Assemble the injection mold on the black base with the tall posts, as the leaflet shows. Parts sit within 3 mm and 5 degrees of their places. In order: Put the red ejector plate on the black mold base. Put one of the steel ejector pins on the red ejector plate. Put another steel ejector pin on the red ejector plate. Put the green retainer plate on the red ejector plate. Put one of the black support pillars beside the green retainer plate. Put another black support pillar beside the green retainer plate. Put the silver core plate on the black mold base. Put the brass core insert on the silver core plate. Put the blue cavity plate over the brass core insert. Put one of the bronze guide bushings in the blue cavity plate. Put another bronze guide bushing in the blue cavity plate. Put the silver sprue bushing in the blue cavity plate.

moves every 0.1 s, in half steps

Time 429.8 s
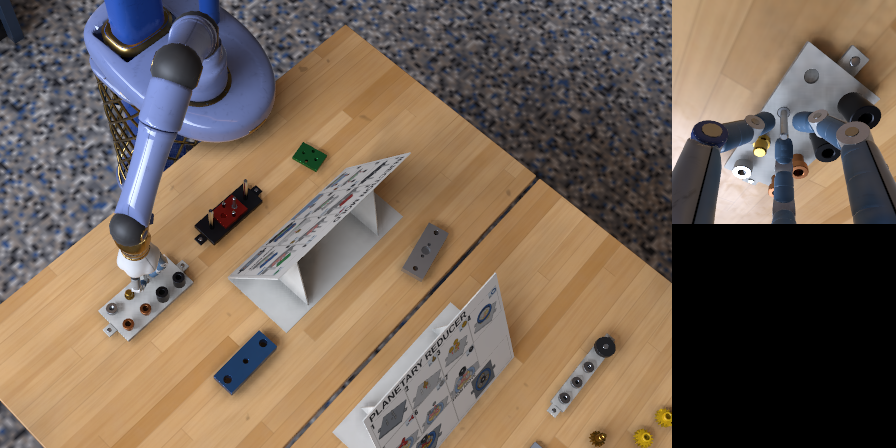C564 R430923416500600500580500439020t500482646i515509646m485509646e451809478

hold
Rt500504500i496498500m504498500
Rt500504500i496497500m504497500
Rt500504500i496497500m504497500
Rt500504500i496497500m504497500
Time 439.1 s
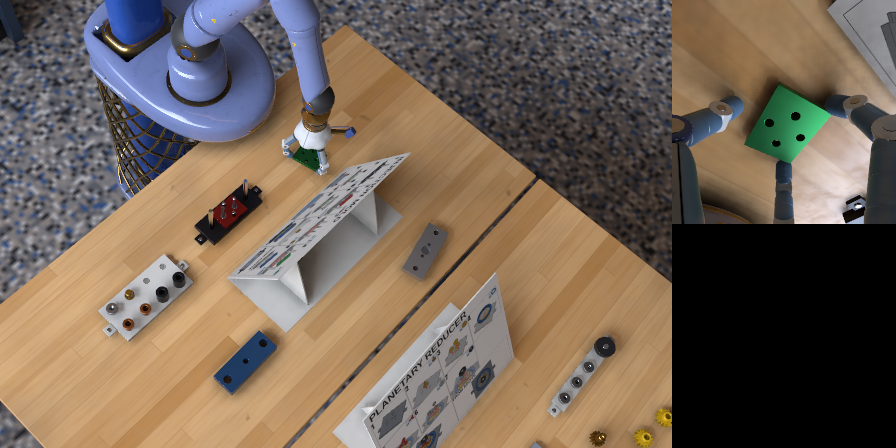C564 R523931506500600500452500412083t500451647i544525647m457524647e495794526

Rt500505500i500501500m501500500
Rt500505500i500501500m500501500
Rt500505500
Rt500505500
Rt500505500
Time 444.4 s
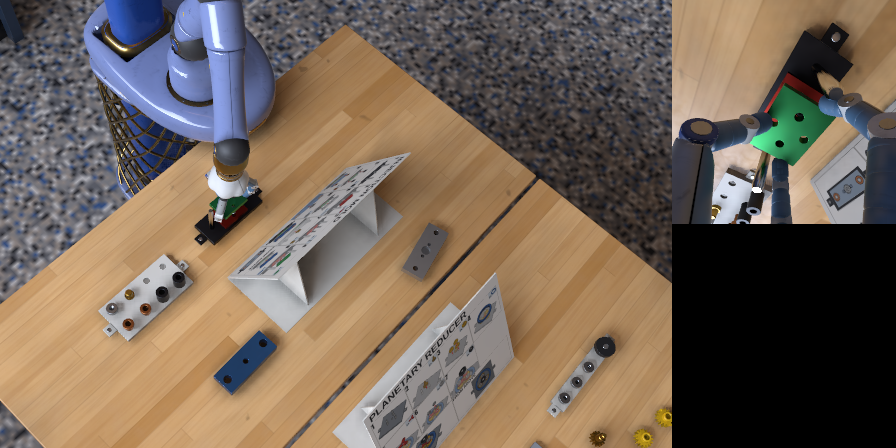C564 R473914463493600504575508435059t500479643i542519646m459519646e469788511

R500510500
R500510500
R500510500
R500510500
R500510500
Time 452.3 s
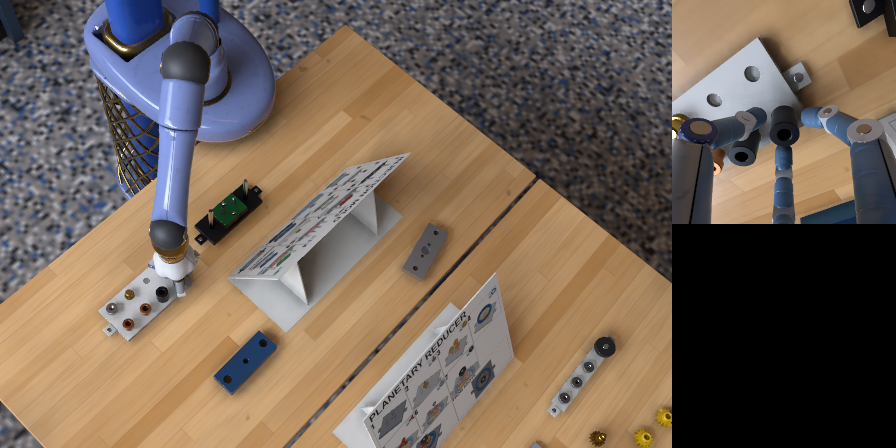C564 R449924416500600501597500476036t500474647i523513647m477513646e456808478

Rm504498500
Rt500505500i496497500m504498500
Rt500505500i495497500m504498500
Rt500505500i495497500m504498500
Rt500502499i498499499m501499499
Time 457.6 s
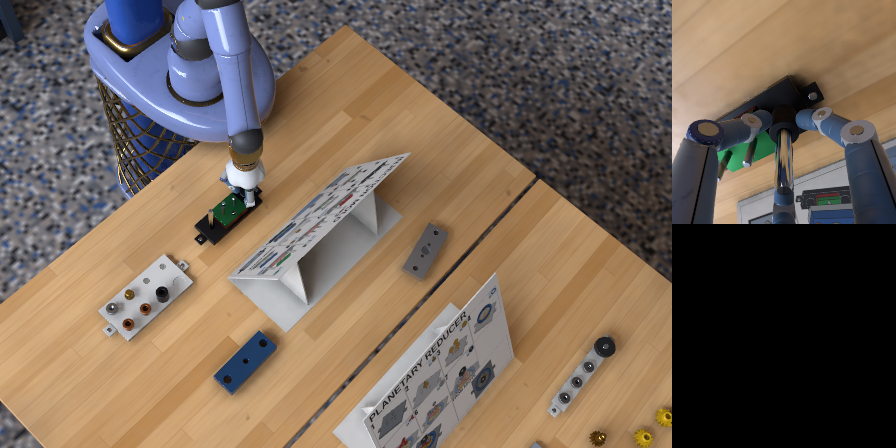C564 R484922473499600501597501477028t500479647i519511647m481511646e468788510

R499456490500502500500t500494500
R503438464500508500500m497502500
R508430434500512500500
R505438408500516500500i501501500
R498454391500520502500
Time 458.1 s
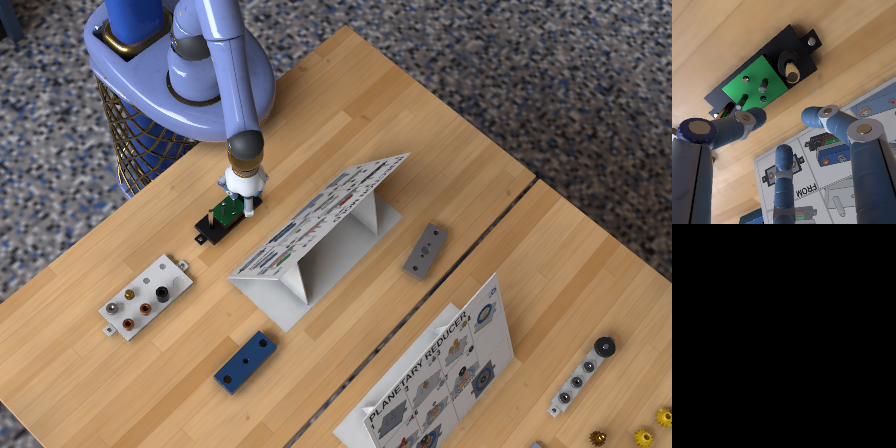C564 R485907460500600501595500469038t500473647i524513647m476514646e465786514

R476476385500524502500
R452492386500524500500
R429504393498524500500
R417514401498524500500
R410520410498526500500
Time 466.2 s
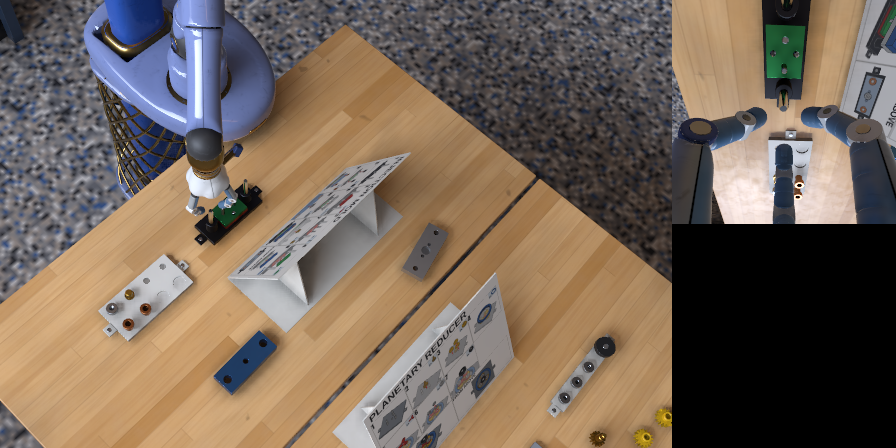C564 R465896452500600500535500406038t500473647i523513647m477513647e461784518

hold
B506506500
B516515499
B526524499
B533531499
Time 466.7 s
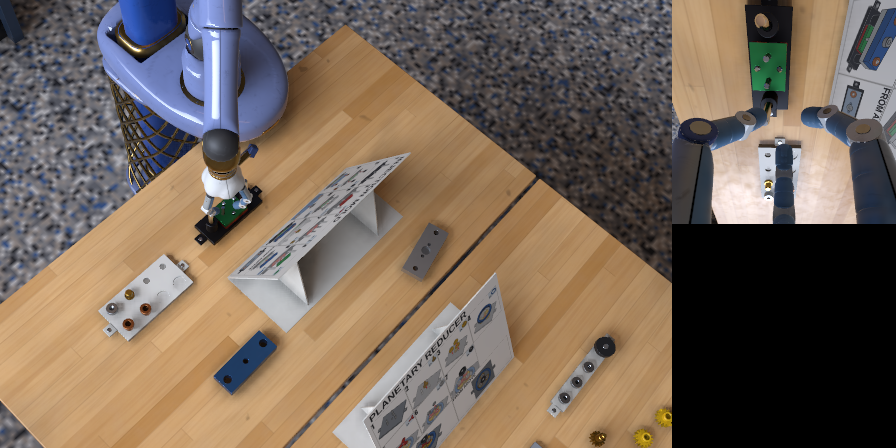C564 R476896452500600500535500406038t500473647i523513647m477513647e469784518

B536535498
B535533498
B530529499
B522521499
B511511499
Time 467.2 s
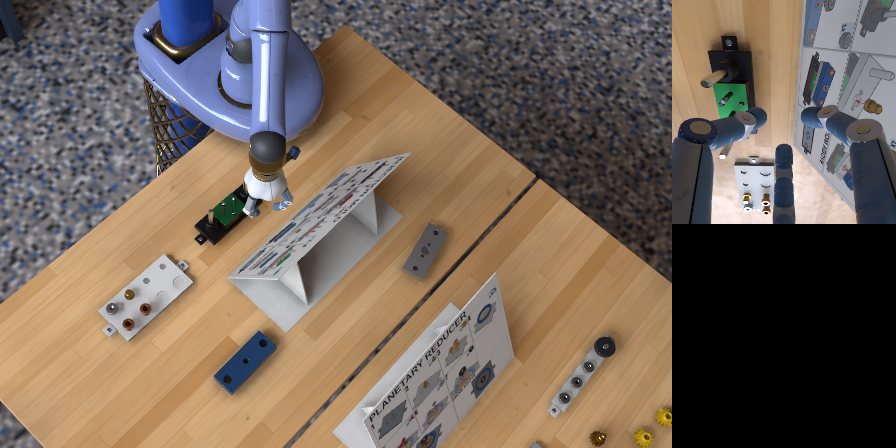C564 R496896452499600500534500406038t500473647i523513647m477513647e491784518

hold
hold
hold
hold
hold
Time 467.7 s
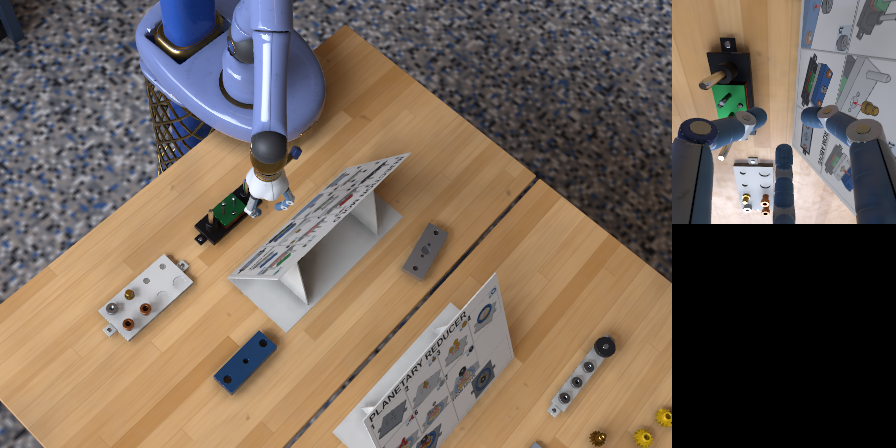C564 R496896452500600500534500406038t500473647i523513647m477513647e493784518

hold
hold
R512500514500498500500t500499500i501501500m499501500
R528500530500496500500t500493500i506504500m494503500
R551498552500492500500t500488500i511506500m489506500
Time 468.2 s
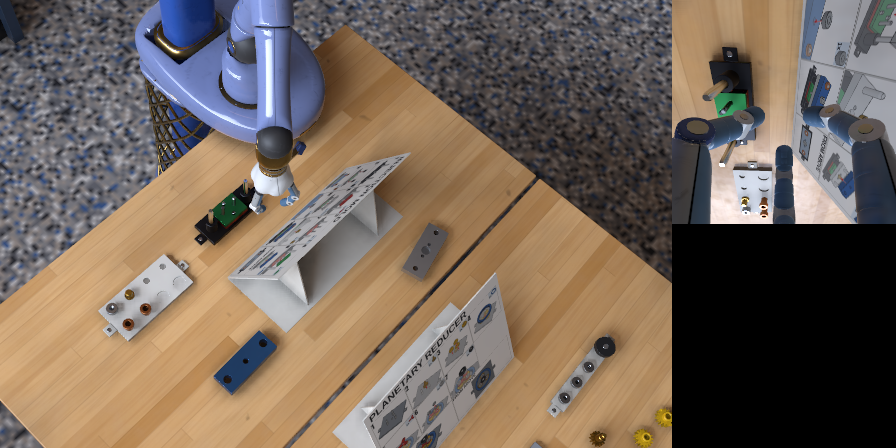C564 R499896455500600500536500407041t500471647i525514647m475514647e492784520

R571496569500488500500t500484500i514508500m486508500
R581498581500486500500t500483500i515509500m485509500
R586498587502486500500t500483500i516509500m484509500
R588498588502486500500t500488500
R590498588502484498500i506504499
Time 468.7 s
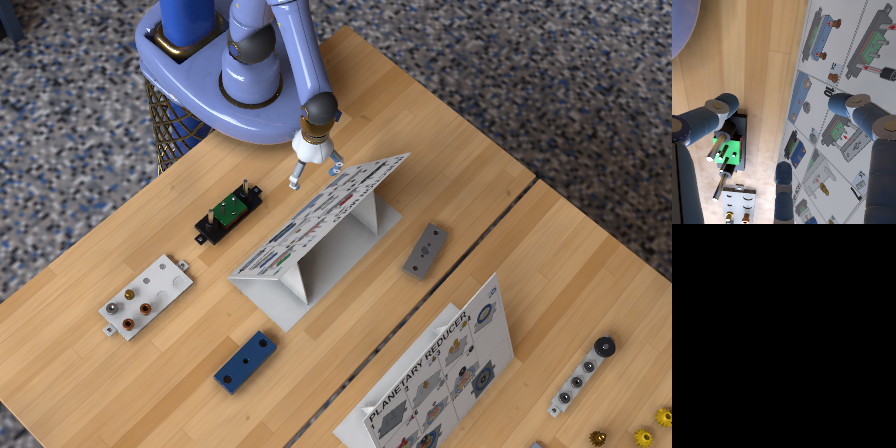C564 R523895478499600499548500412093t500445647i547527647m453527647e490781532

R590498590502484498500
R590496590502484498500
R592498588502486498500i501500500
R595500583502486498500
R600504575502484498500
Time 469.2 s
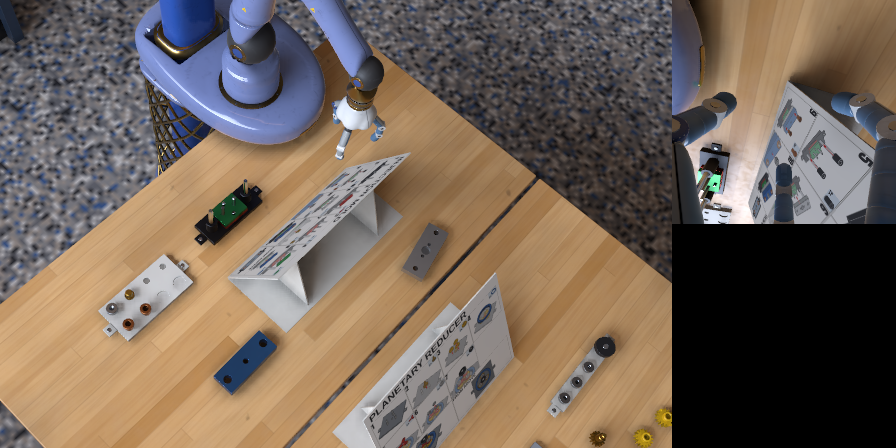C564 R548895501499600499559500420096t500444647i549528647m452528647e493781536

R606506566502484498500
R608512546502486498500
R608520522502486498500
R604528491500486498500
R599532462500488498500
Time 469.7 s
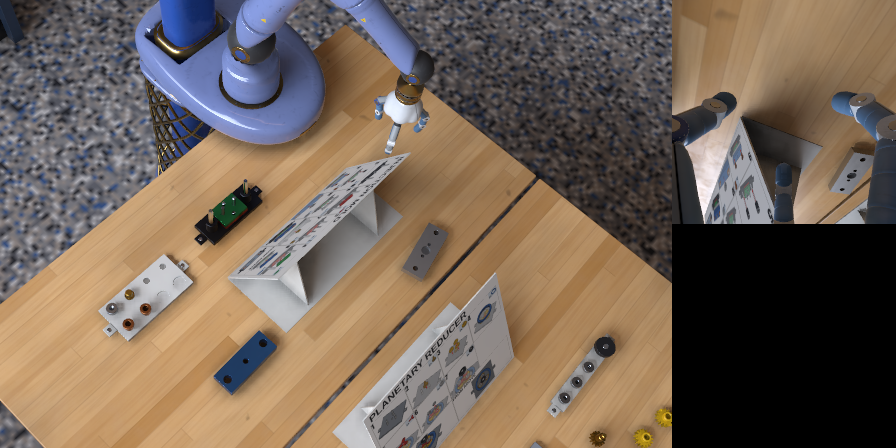C564 R575900507498600499569501428096t500444647i549528647m452528647e512786530

R589536432500488498500
R578538410501486496500
R566536394501486496500
R557532385500486498500
R544526377498486498500
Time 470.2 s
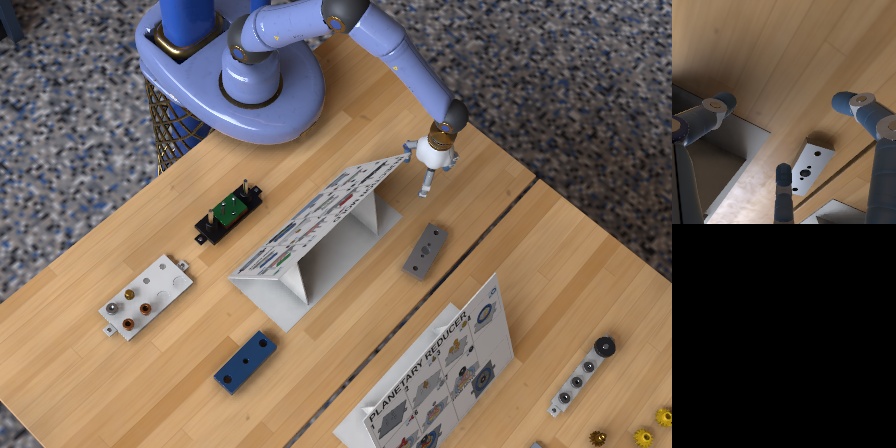C564 R593909482498600501578502437096t500444647i549528647m452528647e531801514

R533522373498486498500
R519516369498484498500
R513514369498484498500
R508516374498486498500
R506524388498488498500
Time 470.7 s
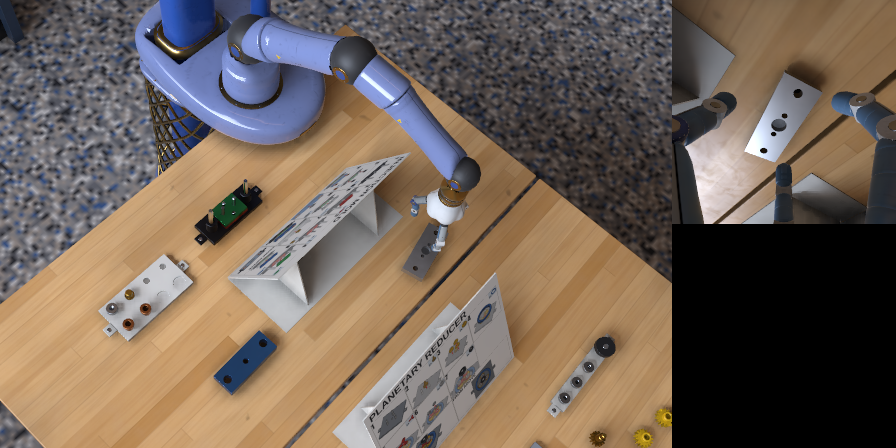C564 R597914450499600500586501448096t500444647i549528647m452528647e537818497

R503534422498492498500
R500536456498496498500
R499524482
hold
R498500498
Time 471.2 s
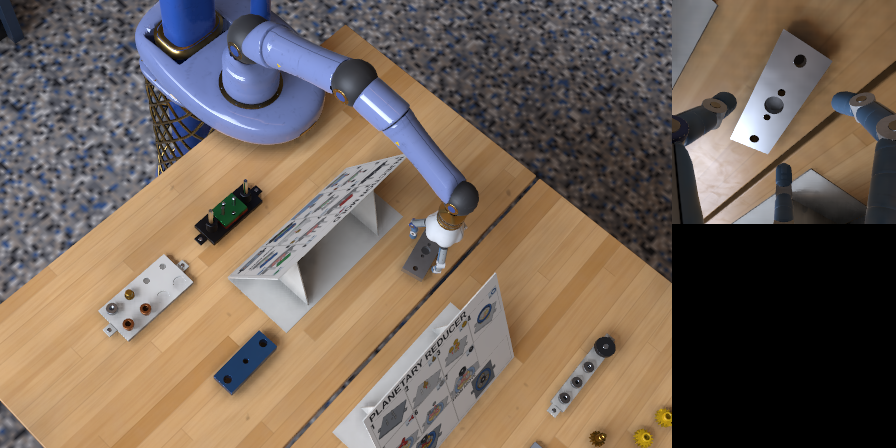C564 R598920442500600500587500451096t500444647i549528647m452528647e538828490

hold
hold
R500500500
R500508502
R500522502500498500500
R500536502
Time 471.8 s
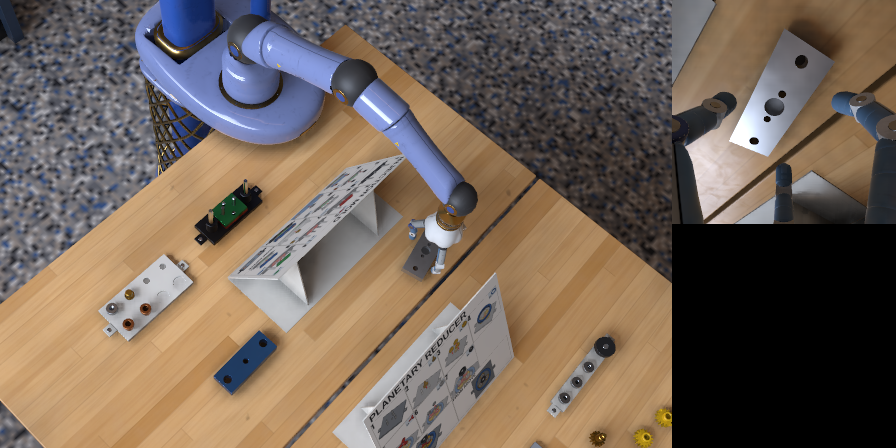C564 R597922442500600500587500451096t500444647i549528647m452528647e539828490

R500544502
R500542502
R500530500
R500518500
hold
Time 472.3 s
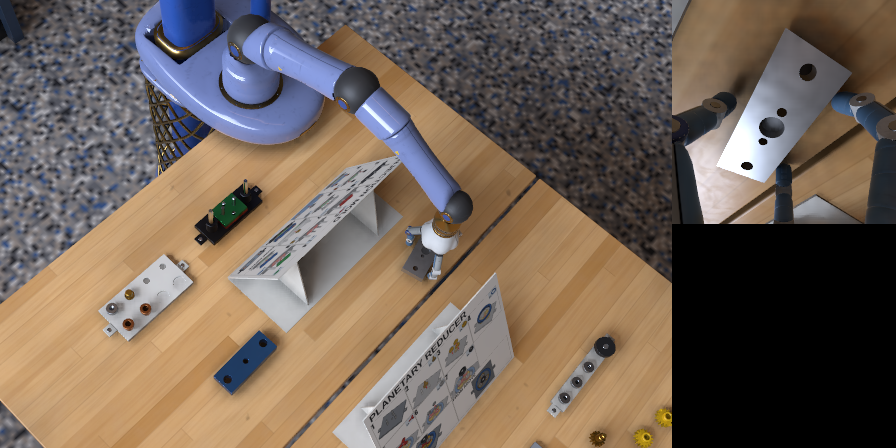C564 R597931442500600500587500451096t500444647i549528647m452528647e540832489

hold
hold
hold
Rt500511500i492496500m509495500
Rt500512501m508496501
Rt500507502i496498502m506497501
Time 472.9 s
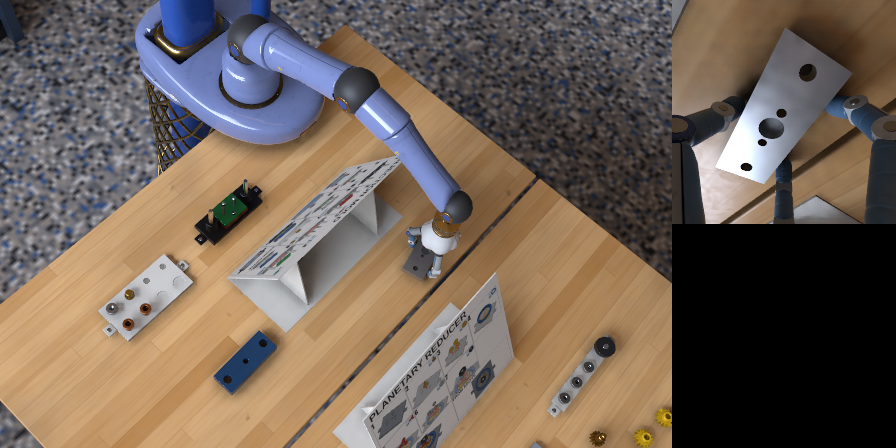C564 R597931442500600500587500451082t500452647i543525647m457525647e540832489

Rt500510501i490494499m510495499
Rt500511500m510494499
Rt500512500i490494499m509494499
Ri491493498m508492498
Rt500511499i493492498m507491498
Ri495492498m506491498
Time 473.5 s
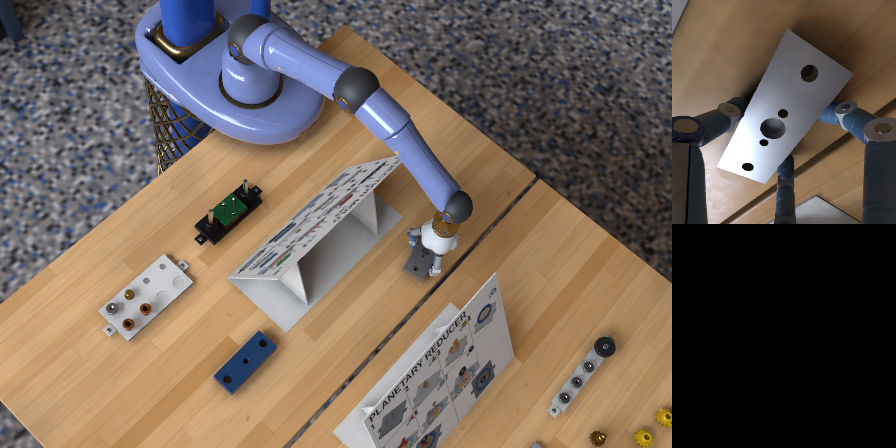C564 R597931442500600500587500451069t500455650i534523647m465522647e540833489

Ri497493499m504492499
Ri498493499
Rm503492499
R500498500
R500486500
R499468504
R497442520
R496426542500502500500
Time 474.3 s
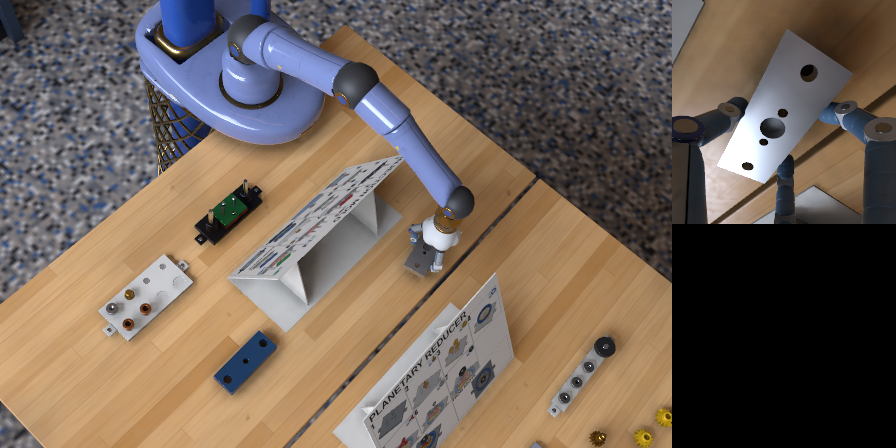C564 R597925444500600500587500451069t500455649i534522646m465522647e539828490

R495430576
R493442606502504500500
R490456622502504502500
R487462628502504502500
R481460627502504502500
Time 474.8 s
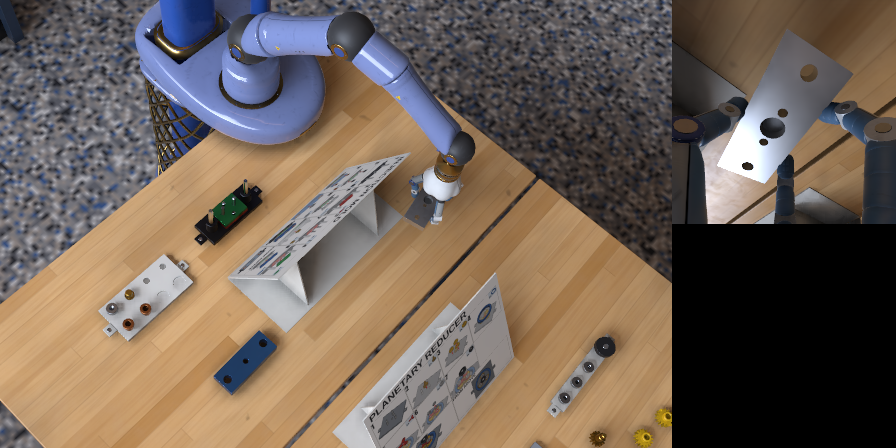C564 R596912467500600499586500449069t500455649i534522646m465522647e534807506

R476454622502504502500
R467444614502504500500
R460436607502504500500
R450428596502504502500
R441426582502504502500
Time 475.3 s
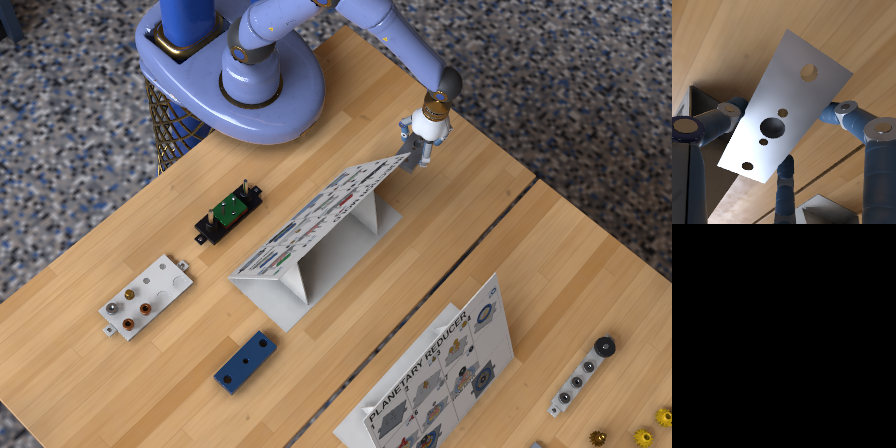C564 R587896500501600499584499446069t500455649i534522646m465522647e520791524

R425436558502504502500
R411448531502504502500
R395464501502504502500
R384480479502504502500
R378494462502504502500
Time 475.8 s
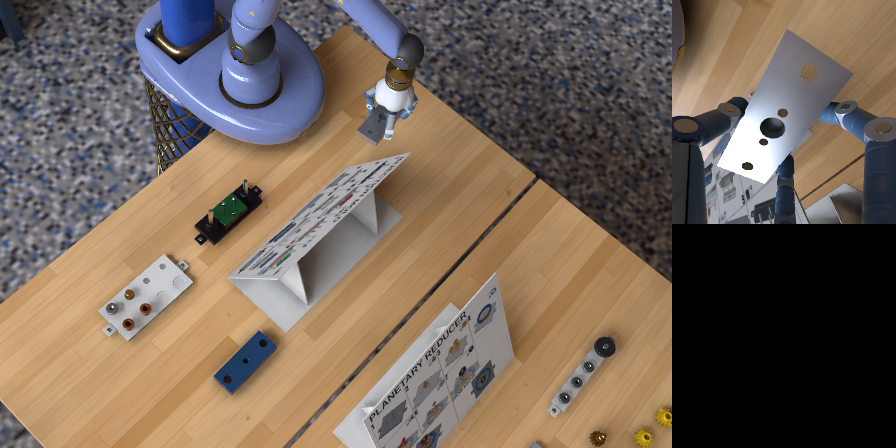C564 R562885506501600499582499443069t500455649i534522646m465522647e496781536

R380502450502504502500
R383510442502506502500
R384514437501506504500
R386514435
R388516435500504502500
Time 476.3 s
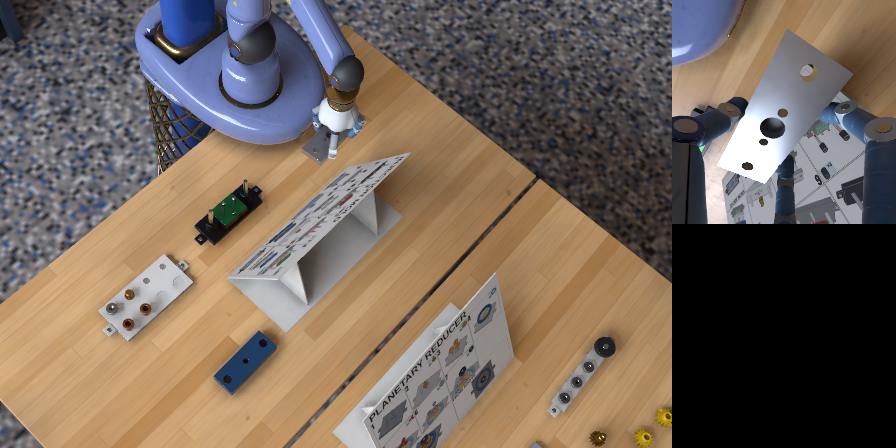C564 R531887491501600501580500440069t500455649i534522646m465522647e484780541

R388516435500506502500
R388516435500506502500
R386516435
R386516435499504504500
R387516433497506504500
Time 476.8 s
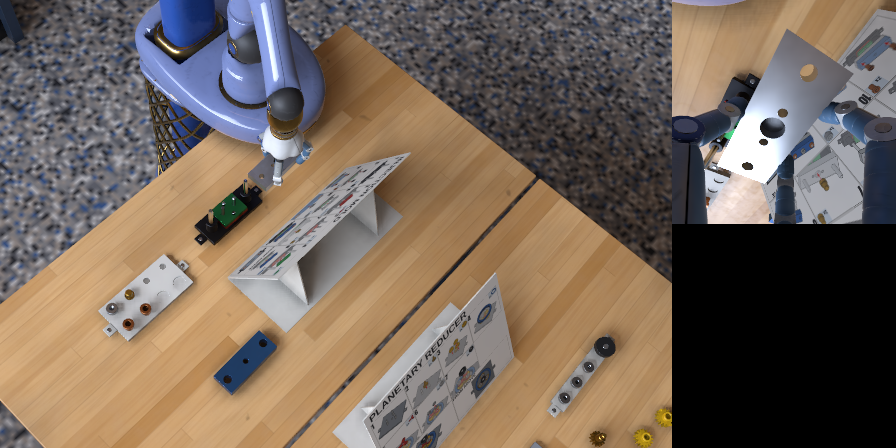C564 R504892476501600501578500437069t500455649i534522646m465522647e483780537

R389516433498506502500
R398522441500504502500
R413530449499504504500
R442534465
R470532482498502502500
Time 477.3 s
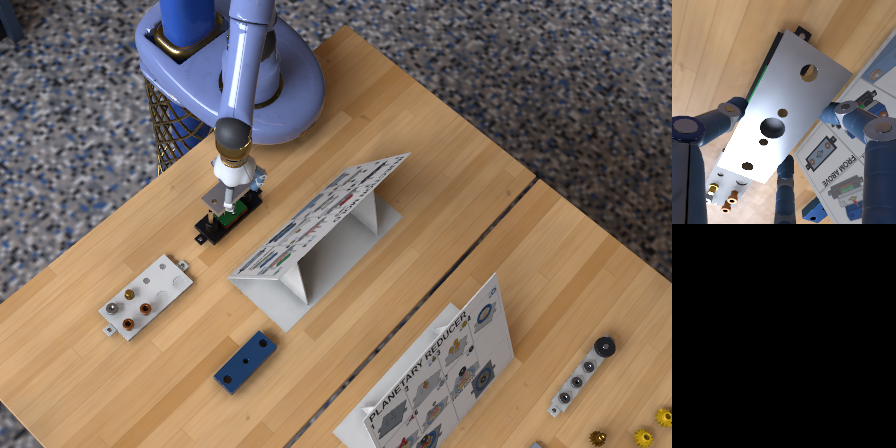C564 R478900461500600501575501434069t500455649i534522646m465522647e488783521

R489518494
R496506497
hold
R500498500500500502500
hold
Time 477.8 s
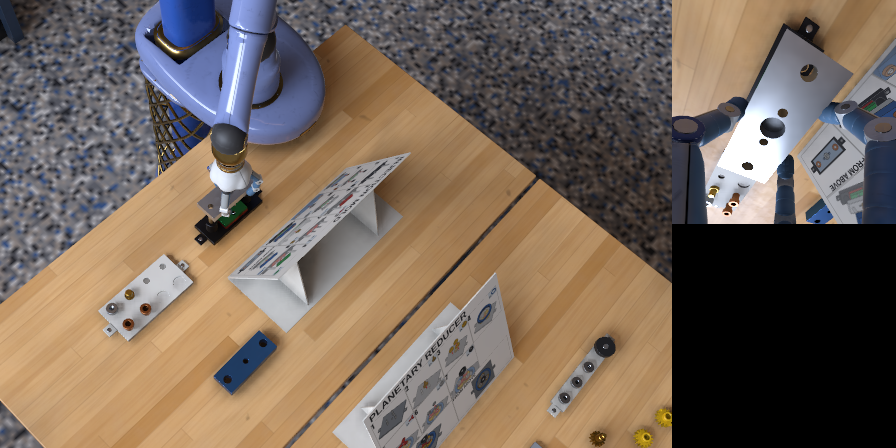C564 R476902460500600501575501434069t500455649i534522646m465522647e488784519

hold
R498500500502500502500
R498504500501500504500
R500506500501500504500
R500510500
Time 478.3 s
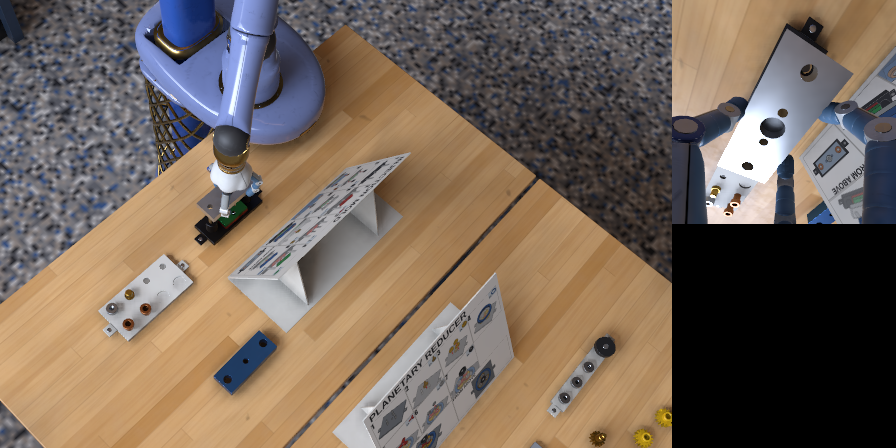C564 R476904460497600501575503434069t500455649i534522646m465522647e489784518

R500512500
R500514500
R500518500
R498522500
R500526500
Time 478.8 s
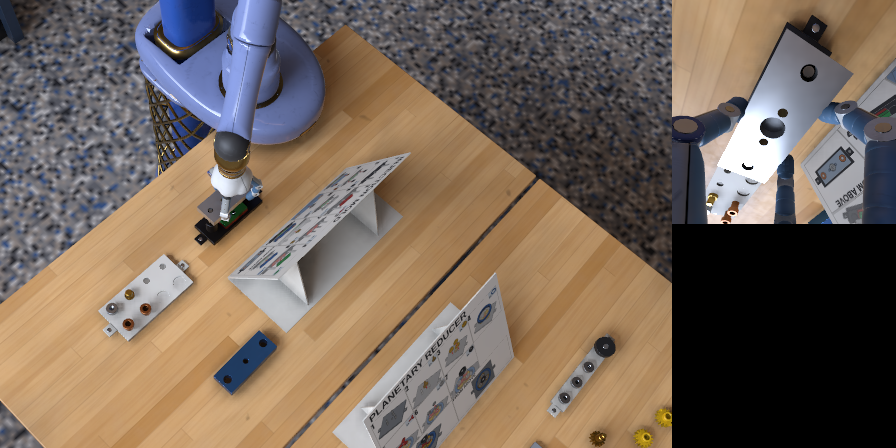C564 R476909460497600502575503434069t500455649i534522646m466522647e490786513

R500528500
R500528500
R500524500
R500518500
R500514500
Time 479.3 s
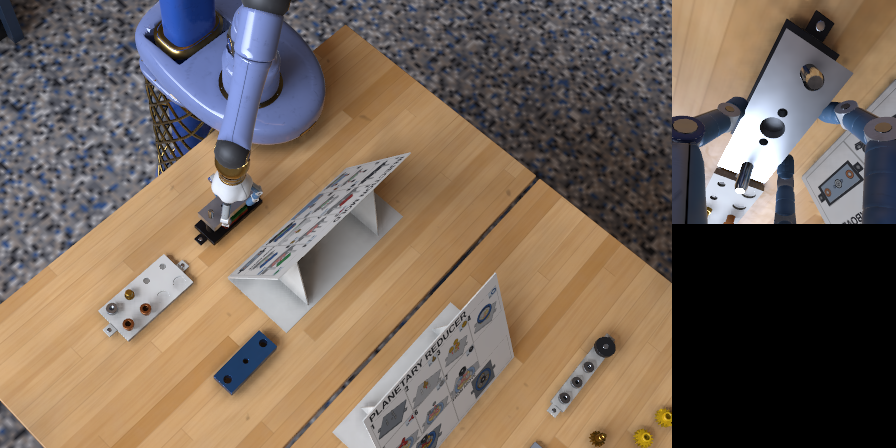C564 R476916460497600502575503434069t500455649i535522646m466522647e492788507

R500510500
R500506500
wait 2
R500500500t500509499i498495499m503495499
Rt500503500i499498500m501498500
Rt500499500i501500500m499500500
Rt500499500i501501500m498500500
R500498500t500498500i502501500m498501500
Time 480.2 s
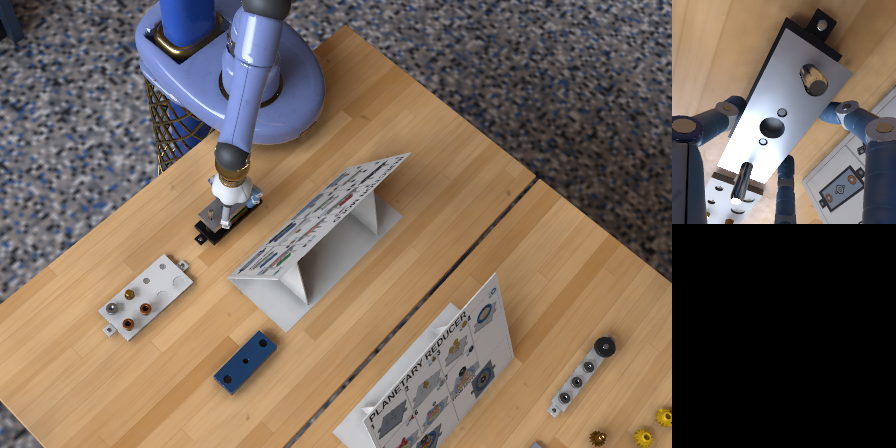C564 R476918460497600501575503434072t500453650i535523646m465523647e492789506

R498492500t500498500i503501500m497501500
R498476500t500494499i506502500m494502500
R500460502t500492498i510504500m490504500
R500448502498500498500t500493498i511505501m489504500
R500448500497500495500t500497498i507503500m493503499
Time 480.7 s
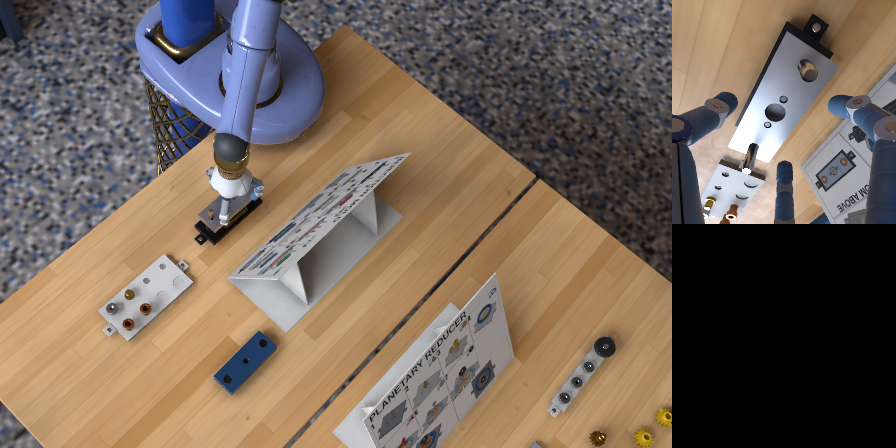C564 R476909460498600500575501434093t500444648i546528647m454527647e490786513

R500466500i503500500m497501500
R500488500
Rt500501500
hold
R498500498t500503500i498499500m502499500
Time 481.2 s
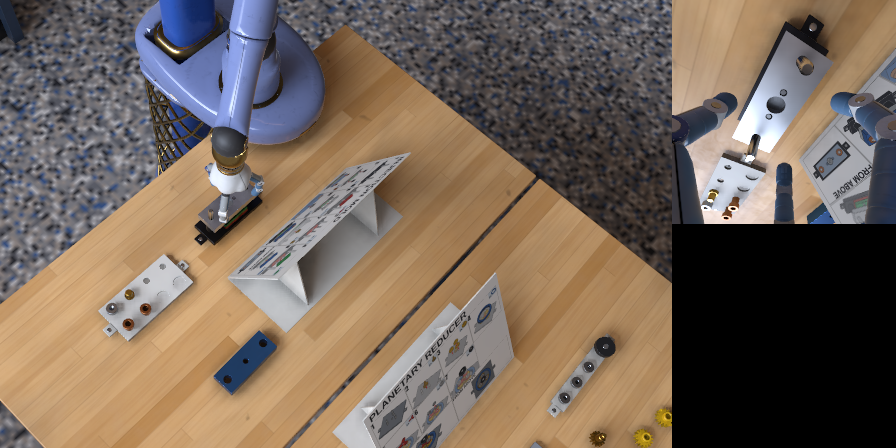C564 R476906460499600500575500434094t500445647i548527647m452528647e489784516

R490496488t500508500i493496500m507496500
R475490474t500511500i490494500m510494500
R452486453t500511500i490494500m510494500
R435488434t500511500i489494500m510494500
R422496422t500512500i489494500m511494500
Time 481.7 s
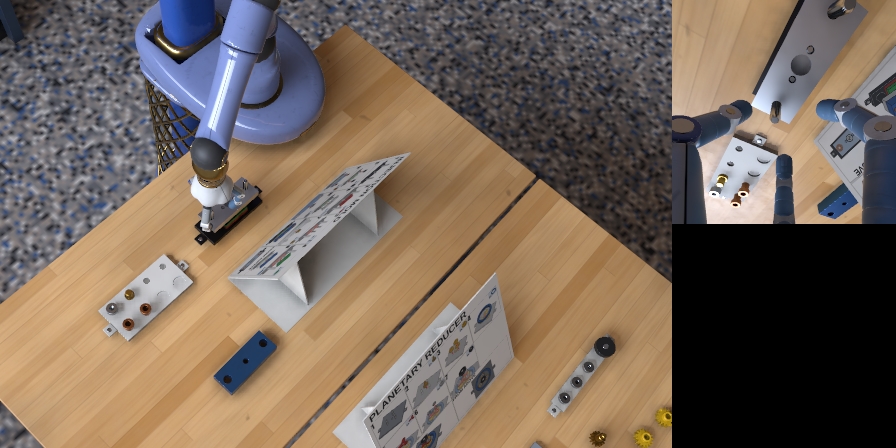C564 R465903449500600500575501434064t500461647i535520647m465520647e488787509

R415506417t500512500i489494500m511493500
R413514415t500513500i489494500m511493500
R413522415t500511500i490494500m510494500
R413532417t500505498i494497498m506496498
R415538417t500502500i498499500m502499500
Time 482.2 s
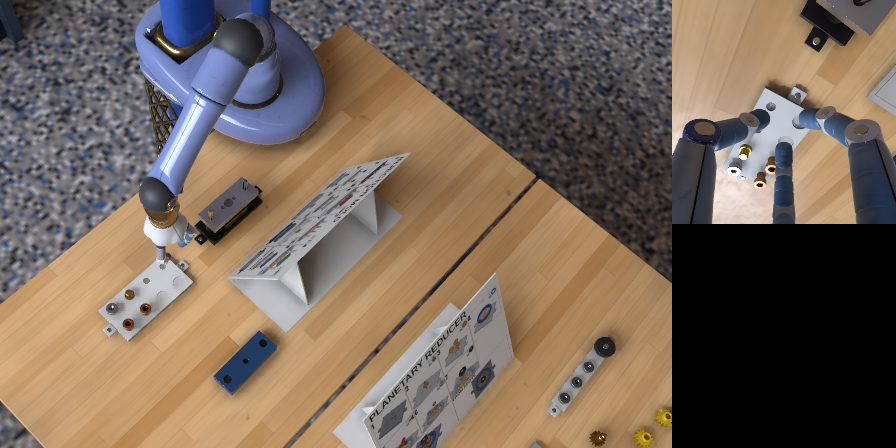C564 R442909427500600501575501434031t500477646i521512646m479512646e480800487

R417544417t500502499i498499499m503499499
R421548420t500508498i491495497m509495497
R428552427t500501500i499499500m501499500
R436554438t500502500i497498499m503498499
R459548460t500497502i503502502m497502502
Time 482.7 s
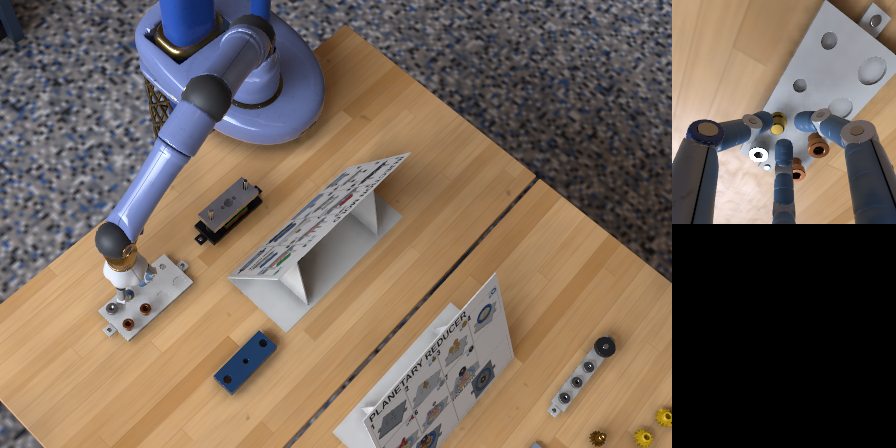C564 R423923409500600502575501434023t500480646i517510645m483509645e465823471

R481538481t500498501
R495522493
hold
hold
R500498500500500500500
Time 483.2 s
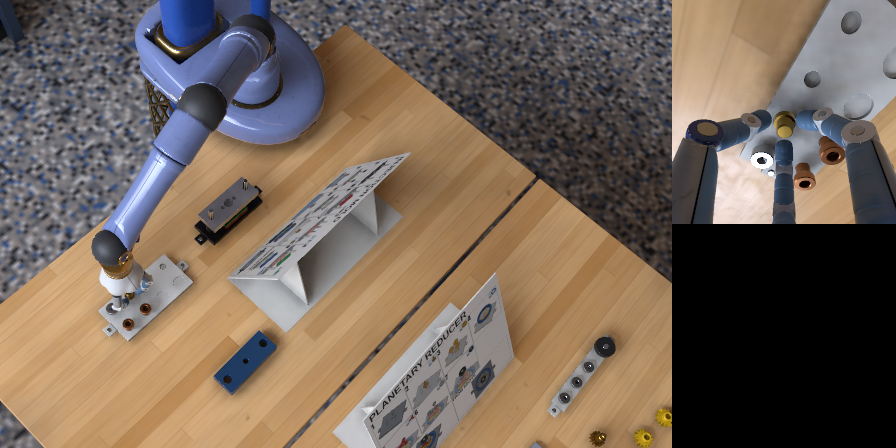C564 R422927407500600500575501434027t500478647i519511646m482511647e463828469

hold
R500500500
Rt500503500i498499500m503498500
Rt500505500i496497500m505497500
Rt500505500
Rt500505500i496497500m505497500
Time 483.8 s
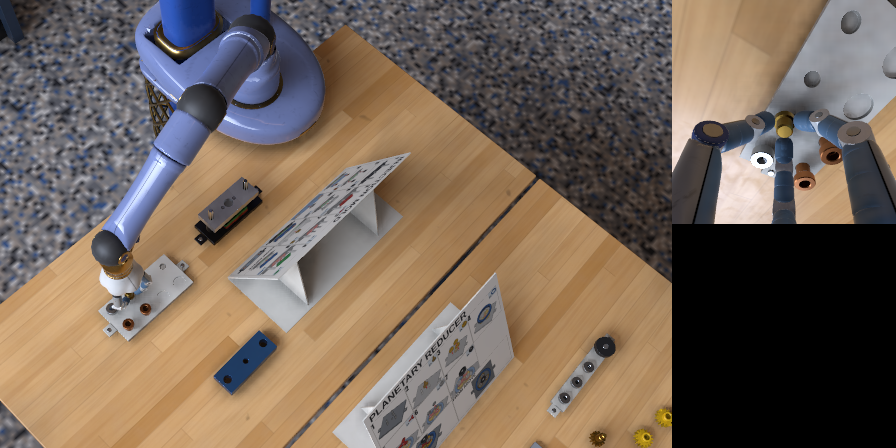C564 R422927407500600501575501434019t500482647i516509647m485509647e463828469

Rt500505500i496498500m505497500
Rt500505500i496498500m505497500
Rt500501500i498499500m501499499
Rt500504498i494497497m506496496
Rt500508496i489494494m511493493
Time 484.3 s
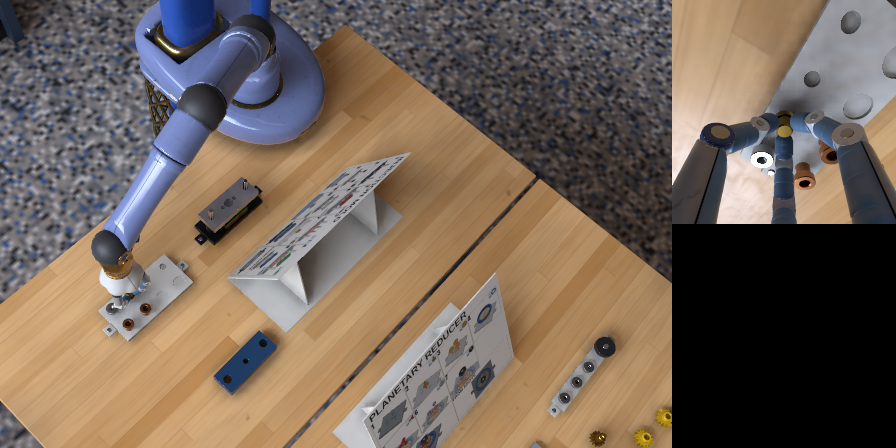C564 R422926407500600501575501434013t500486647i514508647m488507648e463828469

Rt500511494i486492491m515491491
R500496500t500511494i487492492m514492492
R500484500
R503468505t500507497i492495496m510495495
R517450519
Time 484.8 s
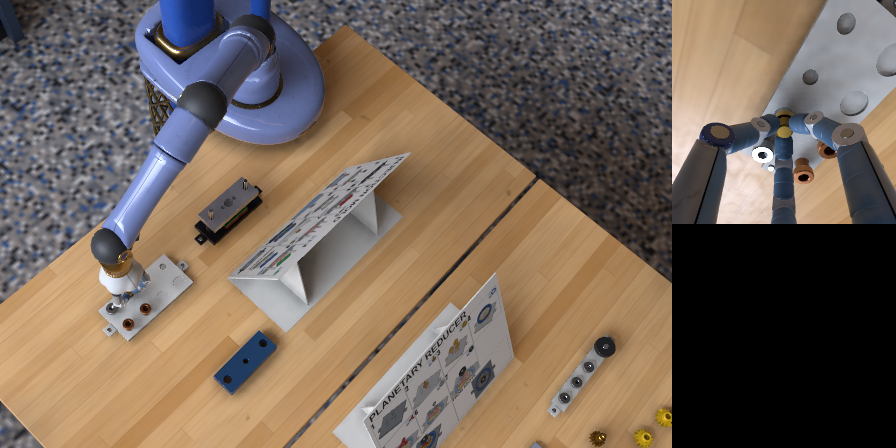C564 R422923408500600501575501434011t500487646i512507646m489506647e463826470

R535438537
R558436561t500508496i490494494e554414546
R574442577t500509495i489493493m512494493
R584452587t500510495i488492493m513493493
R586458591i487492493m514492492
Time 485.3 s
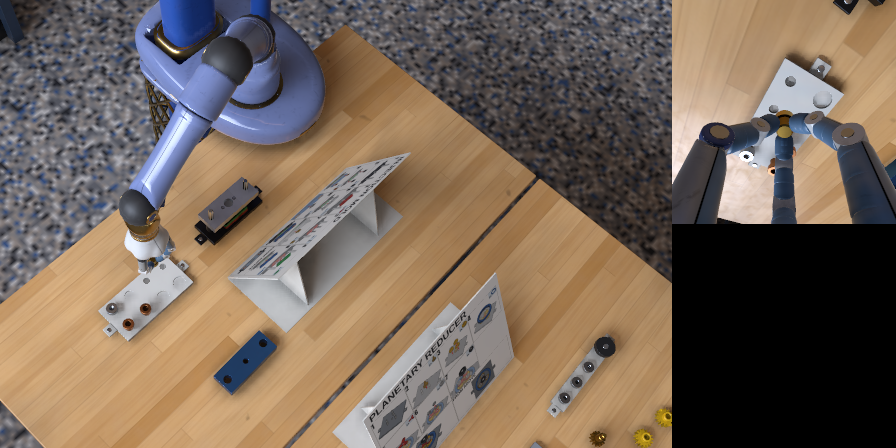C564 R437908423499600499575500434011t500487646i513507646m489506646e476804484

R585460593t500510495
R587462594
R587464594
R588466592
R586478589
